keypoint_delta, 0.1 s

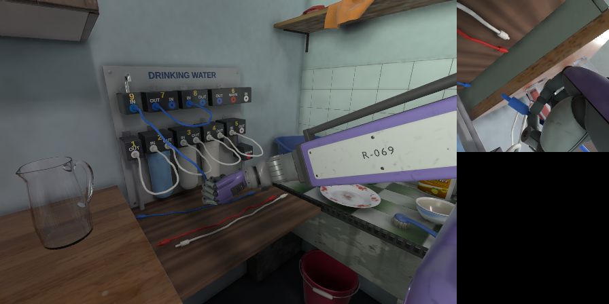R -86 287 571, -85 -3 53, -48 46 -75, 0, tips 18 40 104, 20 54 103, 7 33 70, -8 29 64, -17 31 56. Base. Camera 462, -1 31 95, 100 3 0

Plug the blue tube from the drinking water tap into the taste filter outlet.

R536473536479490463485496464t504523480i505479480m500500500r500500499l500500501
